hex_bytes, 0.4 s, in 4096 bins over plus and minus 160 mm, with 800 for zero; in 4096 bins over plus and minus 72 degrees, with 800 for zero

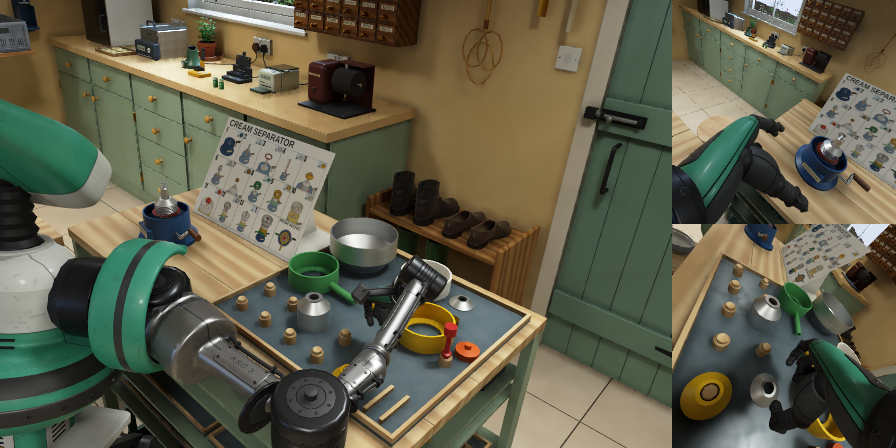R 113 680 866, -1 100 0, -33 -1 94, 38, tips 15 10 114, 15 83 115, 6 44 75, -10 40 66, -21 39 59. L -607 567 1259, 81 57 11, 14 -1 -99, 96, tips 15 12 123, 23 -106 124, 6 -106 125, -10 -40 66, -21 -39 60. Base. Camera 738, 2 45 89, 100 -5 0

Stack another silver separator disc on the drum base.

7F77EE88F7FF8037F09A0800800800800800800800800800800800800800800800800800800800800800000800800800800800800800800800800800800800800800800800800
